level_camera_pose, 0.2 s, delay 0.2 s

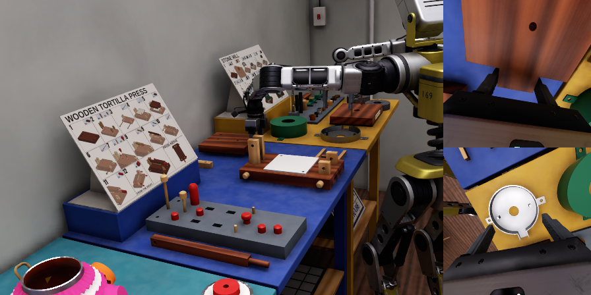R 439 510 1883, -8 99 -12, -80 0 60, 100. L 89 615 1781, -1 100 1, 44 0 90, 68. Base. Camera 643, -3 33 95, 100 9 0
R610627721492599488420500560100 L522654695499600501544500590068 B500500500

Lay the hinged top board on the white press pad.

L529653692500600500546500589058
